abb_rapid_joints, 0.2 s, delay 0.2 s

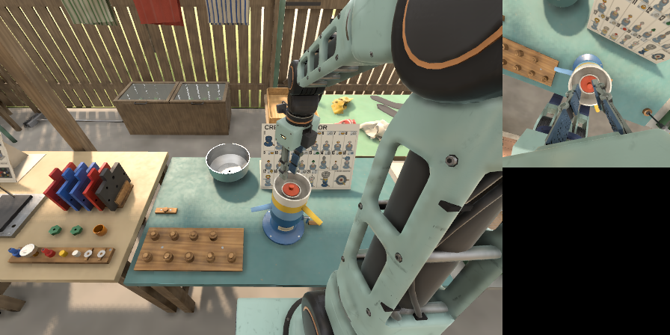R joints -6 8 -3 117 0 55 -36, 422 21 307, 1 0 -100, 63 -78 1, 29. Torso joints 422. Base. Camera -1 135 766, 69 0 -73, 0 -100 0
MoveAbsJ [-6.5,7.9,-3.5,116.6,0.3,55.0,-35.9], vmax, fine, tool0;
g_MoveTo 29.5;
Set_torso [421.6];
Set_base [0.0,0.0,0.0];

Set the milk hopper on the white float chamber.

MoveAbsJ [-15.4,21.3,-2.5,105.7,0.8,53.0,-29.0], vmax, fine, tool0;
